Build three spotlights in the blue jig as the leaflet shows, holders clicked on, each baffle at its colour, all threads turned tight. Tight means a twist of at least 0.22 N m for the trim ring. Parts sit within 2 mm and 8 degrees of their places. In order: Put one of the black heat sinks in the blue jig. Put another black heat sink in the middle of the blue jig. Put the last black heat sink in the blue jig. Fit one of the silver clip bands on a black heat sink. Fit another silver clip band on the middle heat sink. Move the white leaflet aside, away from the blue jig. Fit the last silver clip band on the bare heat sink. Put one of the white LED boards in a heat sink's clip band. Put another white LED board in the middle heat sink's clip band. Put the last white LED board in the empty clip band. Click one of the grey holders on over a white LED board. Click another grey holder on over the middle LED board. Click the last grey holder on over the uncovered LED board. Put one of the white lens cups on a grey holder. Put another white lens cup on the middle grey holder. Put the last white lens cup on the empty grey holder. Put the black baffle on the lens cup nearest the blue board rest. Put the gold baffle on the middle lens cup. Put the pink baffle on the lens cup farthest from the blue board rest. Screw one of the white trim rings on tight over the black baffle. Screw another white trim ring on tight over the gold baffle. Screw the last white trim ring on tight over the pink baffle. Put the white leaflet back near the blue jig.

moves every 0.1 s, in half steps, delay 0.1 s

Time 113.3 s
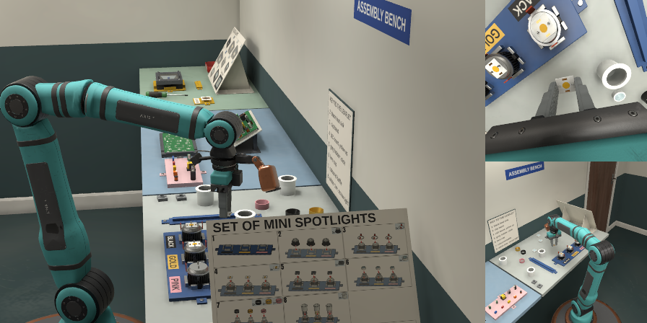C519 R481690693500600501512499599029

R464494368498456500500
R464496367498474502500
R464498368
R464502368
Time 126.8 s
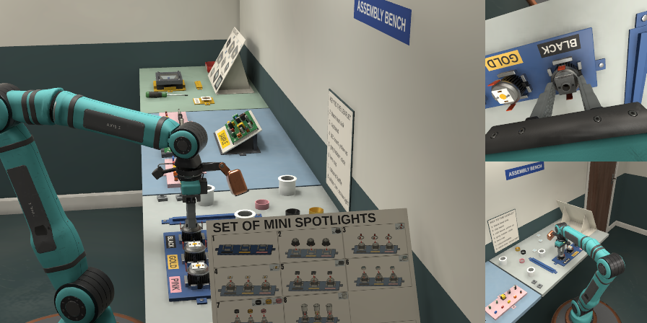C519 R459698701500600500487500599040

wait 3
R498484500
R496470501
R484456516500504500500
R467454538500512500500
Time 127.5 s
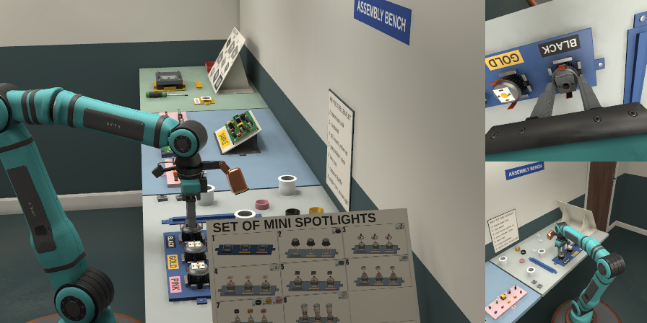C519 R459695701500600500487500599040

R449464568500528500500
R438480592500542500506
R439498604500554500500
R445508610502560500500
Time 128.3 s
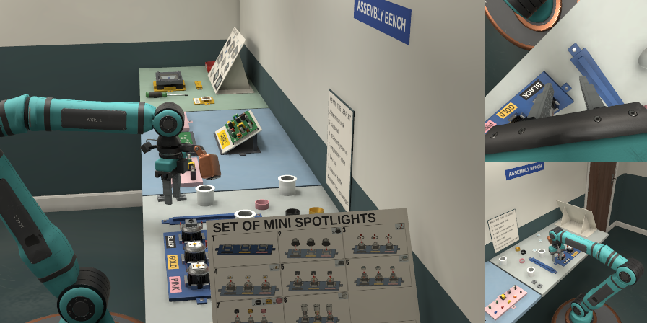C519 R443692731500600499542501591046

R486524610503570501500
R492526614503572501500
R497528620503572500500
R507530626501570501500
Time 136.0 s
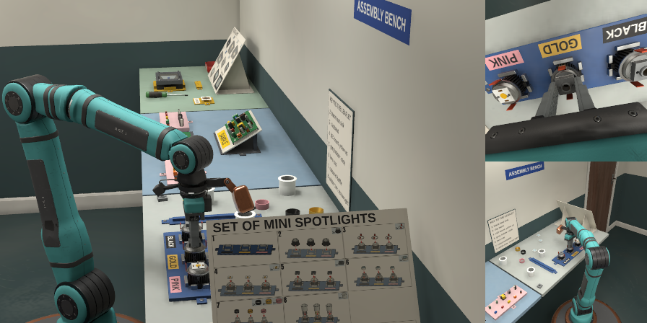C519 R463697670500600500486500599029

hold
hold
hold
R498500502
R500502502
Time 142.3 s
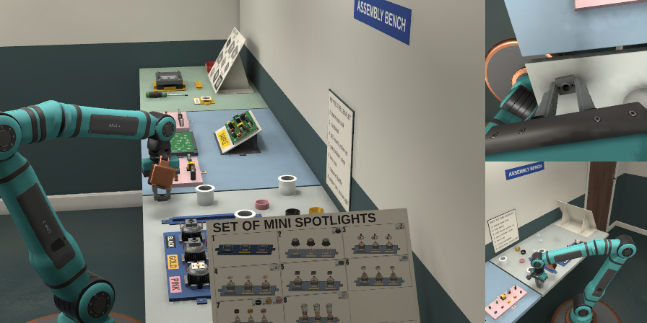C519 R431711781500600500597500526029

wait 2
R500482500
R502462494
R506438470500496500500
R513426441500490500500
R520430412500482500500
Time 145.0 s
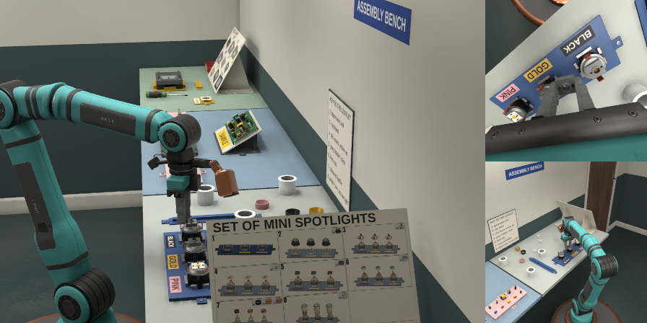C519 R456688683500600501521499598029

R533502366498462500500
R532506367498466500500
R532512371498470500500
R528516382498476500500
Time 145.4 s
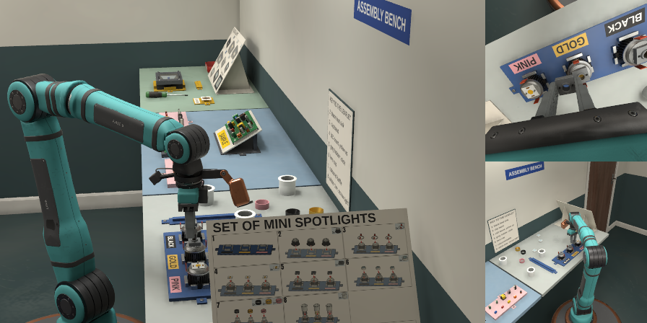C519 R462688660500600501498499600029

R522522405498484500500
R514526435
R508522463498496500500
hold
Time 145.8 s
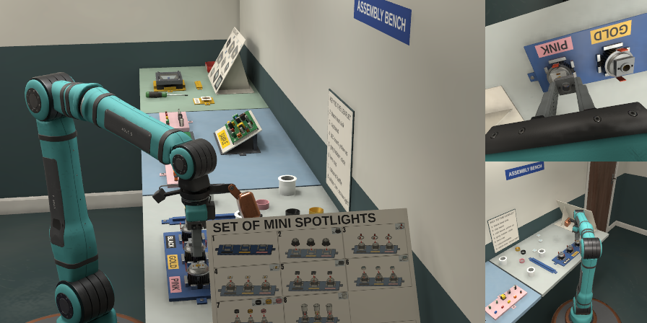C519 R467693642500600501487499599029

hold
hold
hold
R498502500
R498506500
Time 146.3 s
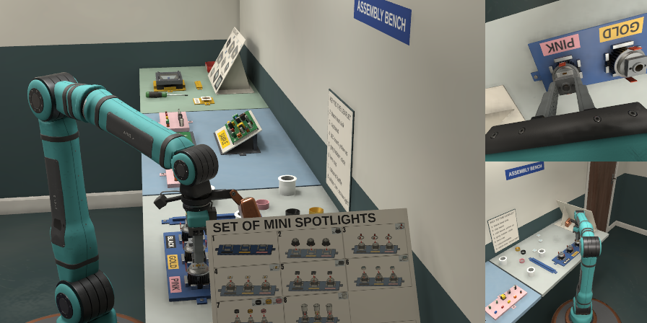C519 R467694641500600500486500599029

R496510499
R496510499
R498510502
R498510502
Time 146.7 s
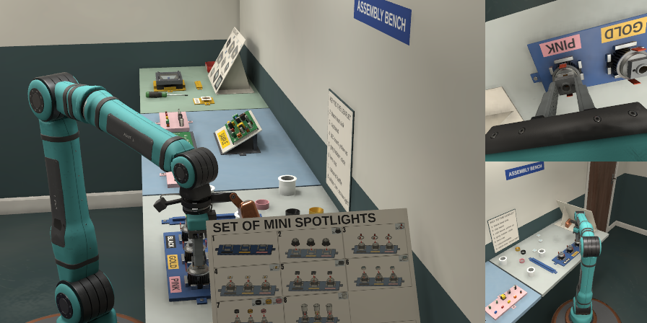C519 R467696641500600500486500599029

R498512502
R498514502
R498514502
R498518502
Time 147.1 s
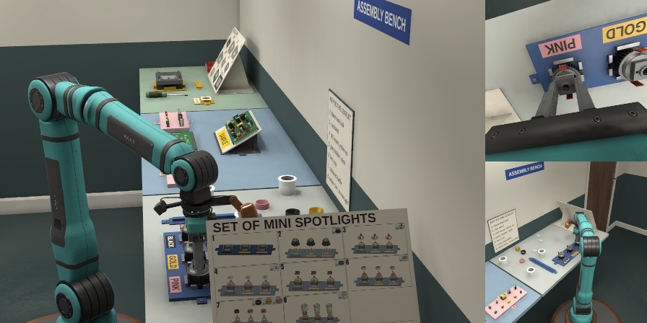C519 R467697641500600500486500599029

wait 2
R498510500
R498502500
R498496500
R498490500
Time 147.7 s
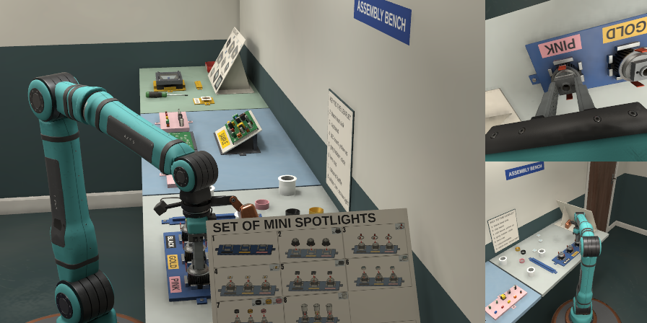C519 R467698641500600500486500599029

R498488502
hold
hold
hold
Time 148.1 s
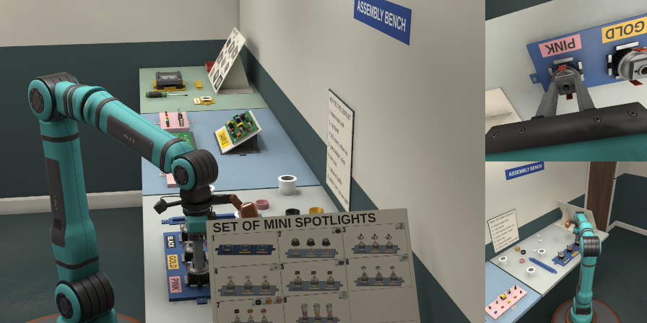C519 R467696641500600500486500599029

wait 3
R498496502
hold
hold
R497498504
R497500504
R497504504
R498504502
R498502502
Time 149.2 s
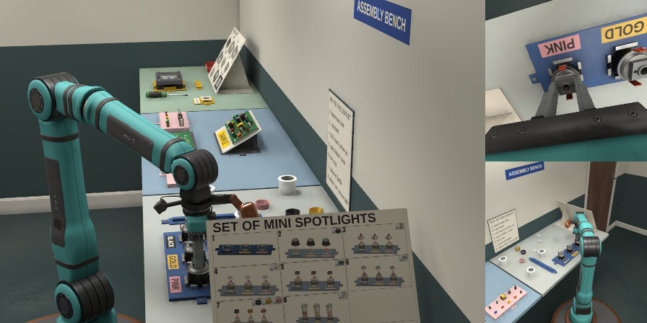C519 R467697641500600500486500599029

hold
hold
hold
R498498502500500500511
hold
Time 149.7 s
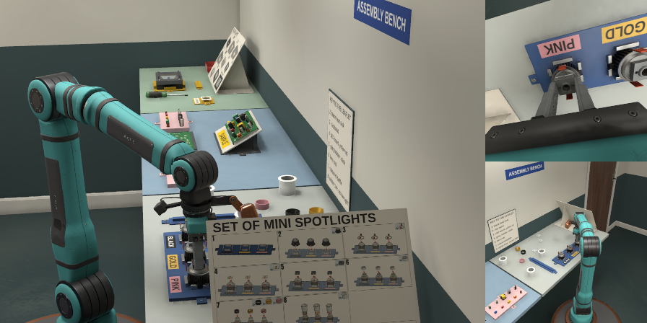C519 R467698641500600500486500599029

hold
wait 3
R500482502
R503468505
R522456515
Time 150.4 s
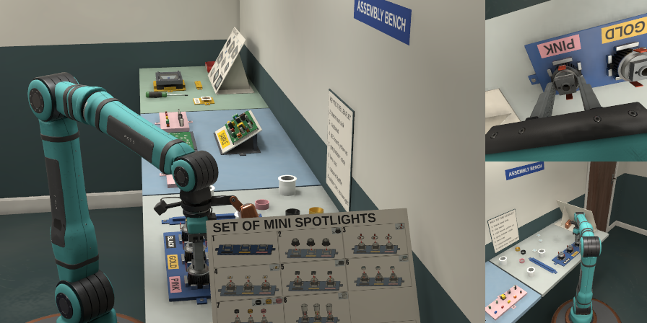C519 R467696641500600500486500599040

R542454530
R570464552
R587480570500500500510
R595494588
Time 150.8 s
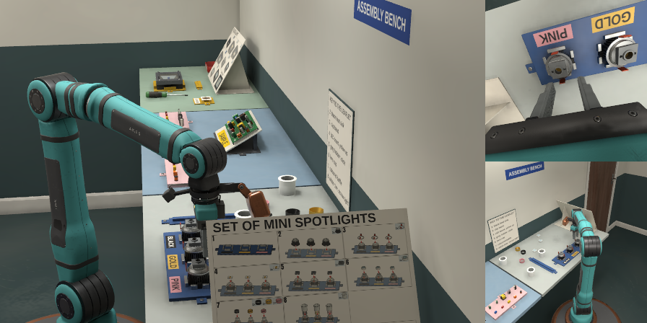C519 R474690645500600500486500599040

R594504596
R589510601
R584516607
R578520610
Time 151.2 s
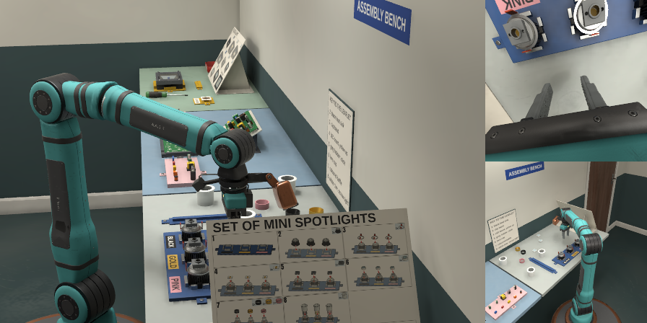C519 R492691663499600499486501599050

R573522613
R567524616
R562524620
R553524625
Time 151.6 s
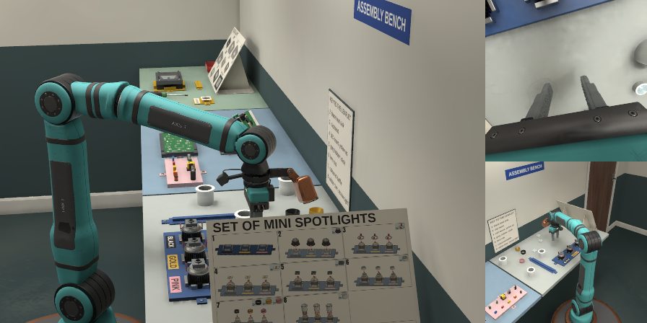C519 R504694680499600499486501599050

R547524626
R541526629
R535526628
R527524623
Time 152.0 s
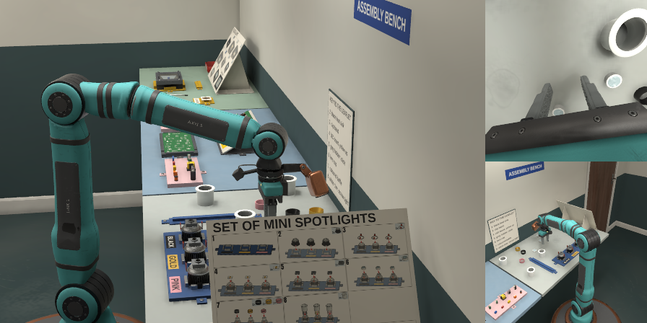C519 R513699704500600499486501599050

R521520610
R514516585
R512514560
R505508533
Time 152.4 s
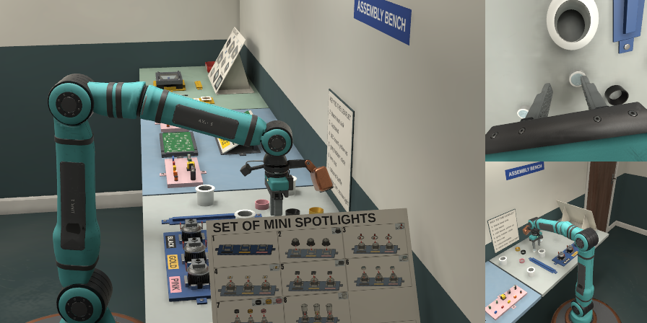C519 R517703721500600499486501599050

hold
hold
R498498500
hold
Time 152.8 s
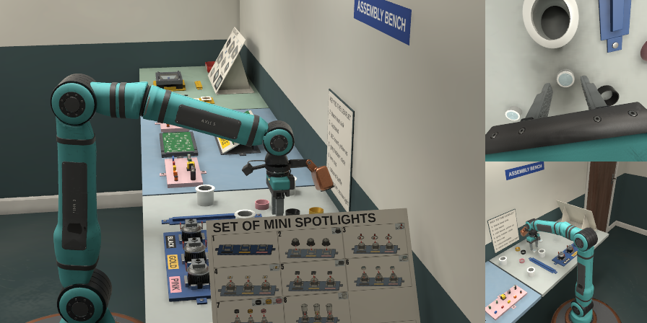C519 R518704724500600500486500599050

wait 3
R498498500
hold
hold
R498510500
R498520498
R498528498
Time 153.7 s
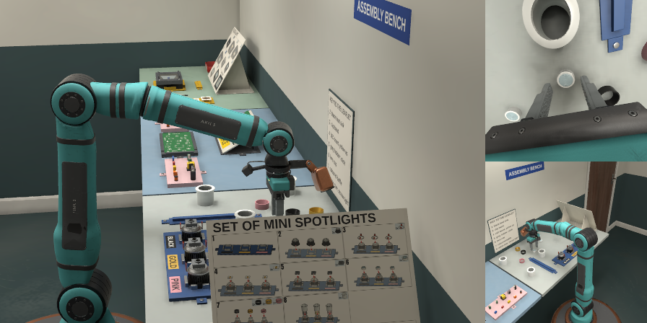C519 R518705724500600500486500599050

R498528500
R498526500
R498520502
hold
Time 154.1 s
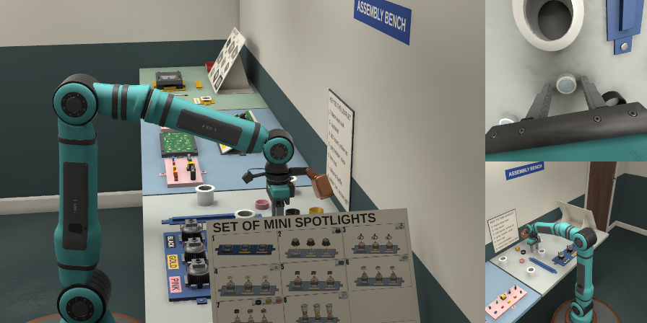C519 R518710724500600500486500599050

R498504500
R498500500
R498498500500500500475
hold
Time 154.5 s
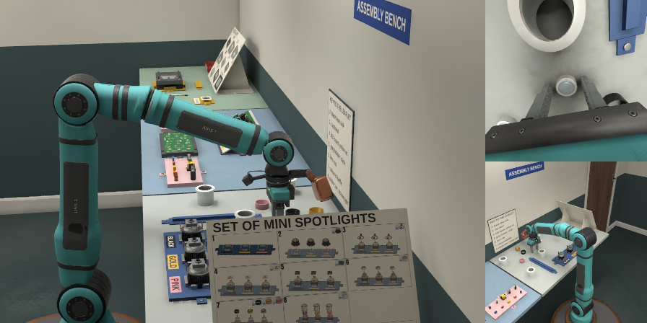C519 R518712724500600500486500599042

hold
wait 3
R498478500
R494456499
R477426493
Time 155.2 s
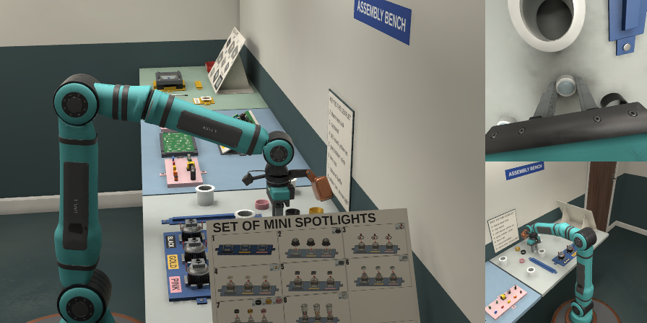C519 R518711724500600500486500599033

R456406484
R425406472
R402420462
R385442456
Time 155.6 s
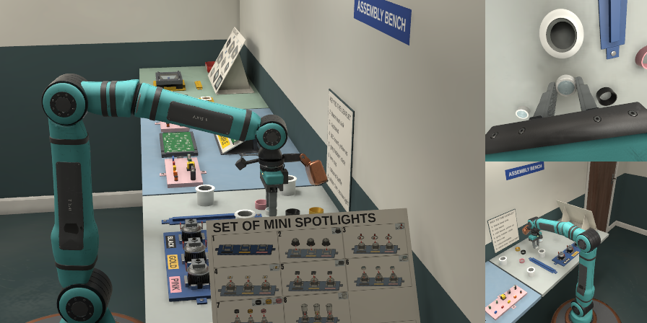C519 R512697721500600500486500599033

R377458451
R373470451
R370476450
R368484450
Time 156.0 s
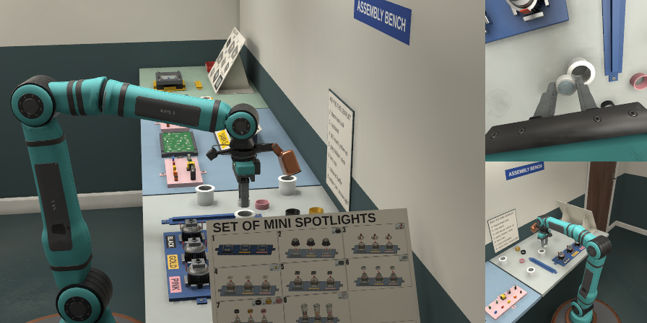C519 R489688712500600500486500599033

R369490450
R379502454
R393514457
R421526469
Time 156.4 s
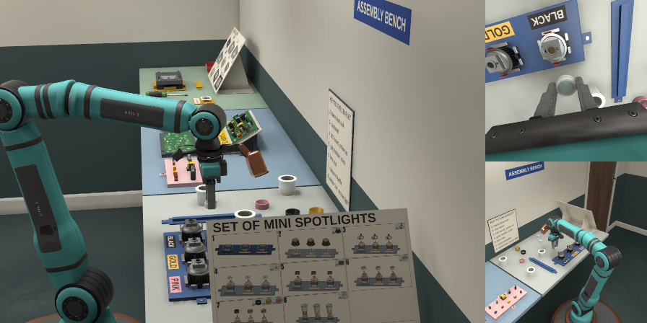C519 R470687705501600500486500599033

R450530481
R477522491
hold
hold
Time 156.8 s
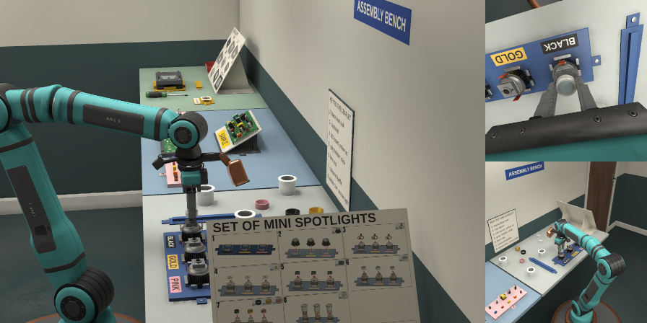C519 R459691701500600500486500599033

hold
hold
R498504500
R498508500
R498510500
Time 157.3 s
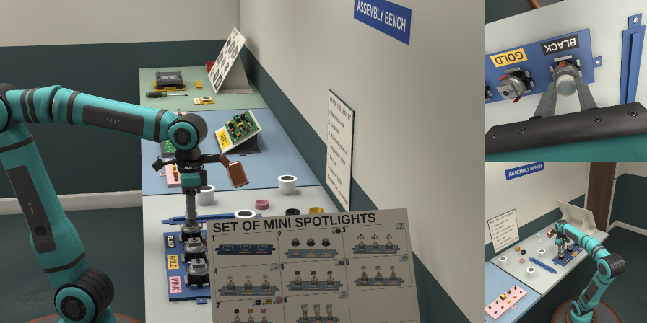C519 R459692701500600500486500599033

R498510498
R498510498
R498510500
hold
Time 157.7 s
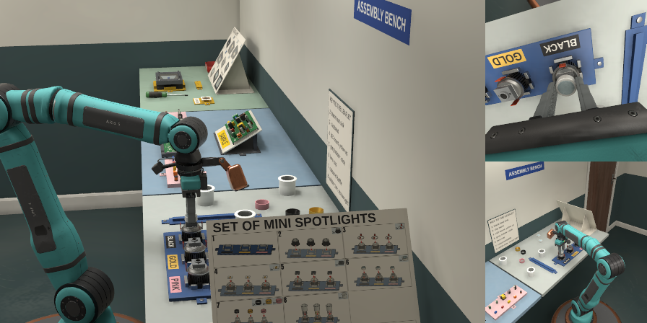C519 R459695700500600500486500599033

R498504500
R498500500
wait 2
R498500500500500500511
hold
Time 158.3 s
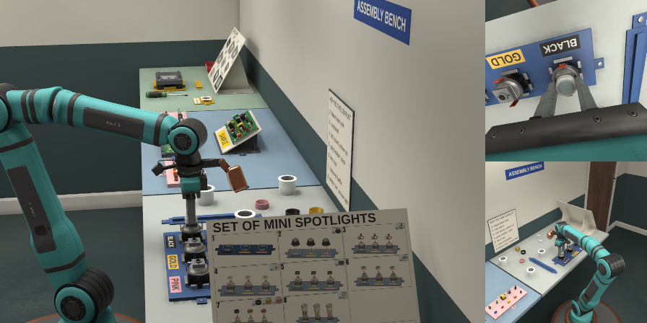C519 R459695700500600500486500599036

hold
hold
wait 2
R498484500
R502470498
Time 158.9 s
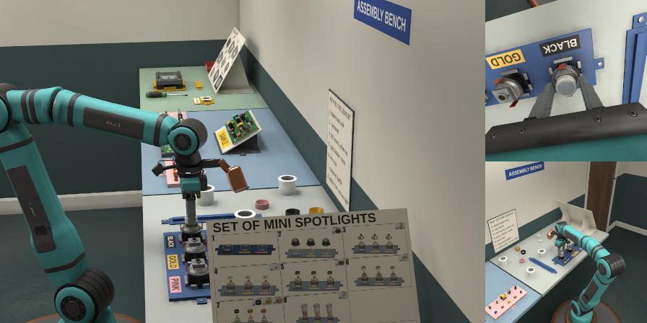C519 R459695700500600500486500599044

R516456498500502500500
R537454495500508500500
R570464491500520500500
R598480486500534500500
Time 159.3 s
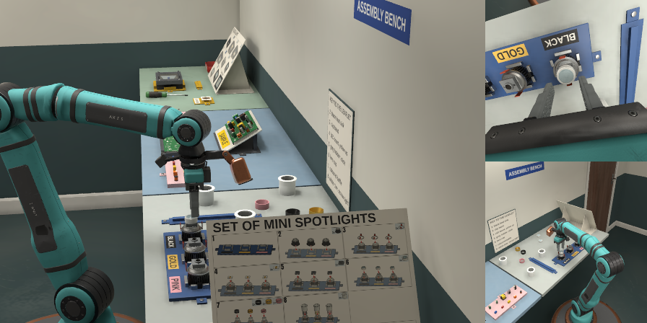C519 R463688700500600500489500599044

R618498485500546500500
R625512484500554500506
R625520483500560498500
R625524483500566498500
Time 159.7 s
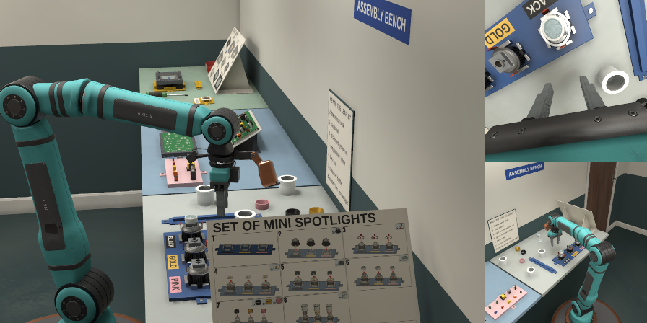C519 R486689697499600500521500598050

R623526483500568498500
R623528485499570498500
R621530487500568500500
R621530485500566500500
